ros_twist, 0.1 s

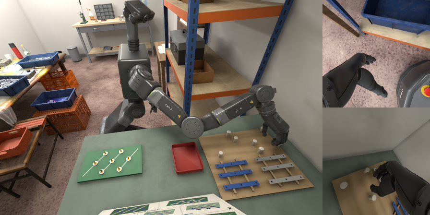R 570 -533 916, 0 0 -100, 52 -86 0, 25, tips 15 27 124, 21 67 125, 4 67 126, -12 68 122, -28 70 109. L 103 400 347, -26 -48 -84, -57 -62 54, 96, tips 15 12 123, 21 -106 124, 4 -106 125, -13 -107 122, -28 -104 102. Base. Camera 45 -863 1472, 9 76 -65, 98 -17 -6

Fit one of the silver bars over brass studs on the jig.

right_twist: {linear: {x: -0.018, y: -0.159, z: -0.015}, angular: {x: 0.00, y: 0.00, z: -0.65}}
right_gripper: {position: 0.026}
right_thumb: {thumb_x: 0.000, thumb_y: 0.000, thumb_z: 0.000}
right_index: {index_x: 0.000, index_y: 0.000, index_z: 0.000}
right_middle: {middle_x: 0.000, middle_y: 0.000, middle_z: 0.000}
right_ring: {ring_x: 0.000, ring_y: 0.000, ring_z: 0.000}
right_little: {little_x: 0.000, little_y: 0.000, little_z: 0.000}
left_twist: {linear: {x: 0.000, y: 0.000, z: 0.000}, angular: {x: 0.00, y: 0.00, z: 0.00}}
left_gripper: {position: 0.096}
left_thumb: {thumb_x: 0.000, thumb_y: 0.000, thumb_z: 0.000}
left_index: {index_x: 0.000, index_y: 0.000, index_z: 0.000}
left_middle: {middle_x: 0.000, middle_y: 0.000, middle_z: 0.000}
left_ring: {ring_x: 0.000, ring_y: 0.000, ring_z: 0.000}
left_little: {little_x: 0.000, little_y: 0.000, little_z: 0.000}
cmd_vel: {linear: {x: 0.000, y: 0.000}, angular: {z: 0.00}}
